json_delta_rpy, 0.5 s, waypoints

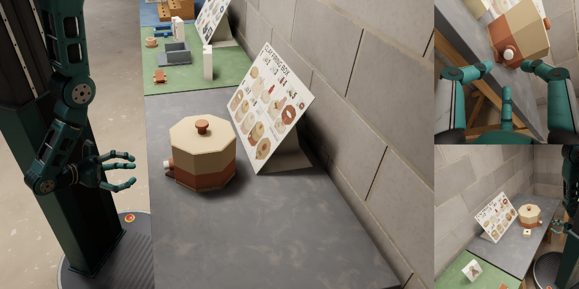R 167 -14 50, 84 53 -10, 50 -71 50, 54, tips 0 -35 152, 30 18 153, -30 18 152. Base. Camera 668 -616 725, -27 74 -62, 94 34 -1

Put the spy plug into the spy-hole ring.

{"done": true}
